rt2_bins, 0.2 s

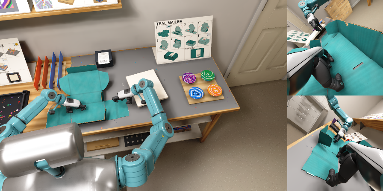R 574 -216 847, 4 24 -97, 16 96 24, 29, tips 16 16 107, 16 78 107, 6 43 74. L 586 69 800, 0 3 -100, -9 100 2, 30, tips 15 -16 107, 16 -78 107, 6 -43 74. Base. Camera -116 -246 1887, 57 -9 -82, -16 -99 0

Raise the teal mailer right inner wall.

0 128 120 112 129 127 130 176 128 128 128 128 128 128 128 128 128 128 128 128 128 128 128 161 128 128 128 128 128 128 128 128 128 128 128 128
